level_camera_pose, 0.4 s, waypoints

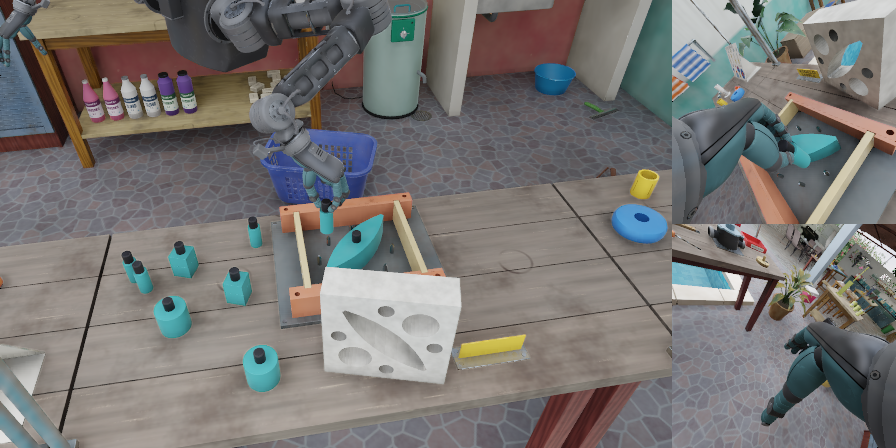R -1016 658 1582, 0 100 0, -72 0 -70, 96, tips 15 -12 123, 21 106 124, 4 106 125, -13 107 122. L -37 686 845, 0 100 0, -97 0 26, 14, tips 15 -34 124, 23 -63 125, 6 -63 125, -10 -43 56. Base. Camera 1721, -1 66 75, 100 2 0
R246664646500600500428500430096t500500500i500500500m500500500r500500500 L491671461500600500403500526014t500500500i500500500m500500500r500500500 B500500500

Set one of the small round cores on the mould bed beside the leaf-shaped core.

R246664645 L521673466501600500400501503000t501486496i499507498m500507498r500501500
